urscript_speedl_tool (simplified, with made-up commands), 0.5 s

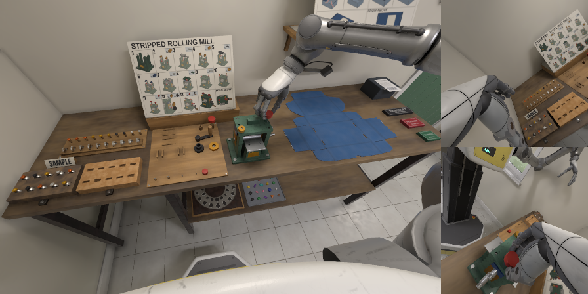R 172 401 476, -1 100 2, -88 0 -48, 32, tips 15 26 134, 25 75 136, 7 74 135, -11 43 71. L -569 154 220, 0 100 0, 16 0 -99, 104, tips 9 10 133, 25 -112 135, 6 -113 135, -11 -113 131. Base. Head -9 51. Camera 600, 0 78 62, 100 0 0

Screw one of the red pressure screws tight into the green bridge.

right: speedl(in_tool([0.000, 0.004, -0.002, -0.01, 0.00, -1.67]), a=5)
right: rq_move(225)
right: set_thumb([0.001, 0.023, -0.005])
right: set_index([-0.001, -0.013, -0.004])
right: set_middle([0.000, -0.010, -0.003])
right: set_ring([0.000, 0.000, -0.002])
left: speedl(in_tool([-0.003, 0.000, 0.001, 0.00, 0.00, 0.00]), a=5)
left: rq_move(0)
left: set_thumb([0.000, 0.000, 0.000])
left: set_index([0.000, 0.000, 0.000])
left: set_middle([0.000, 0.000, 0.000])
left: set_ring([0.000, 0.000, 0.000])
set_base([0.000, 0.000, 0.000])
set_head([0.00, 0.00])
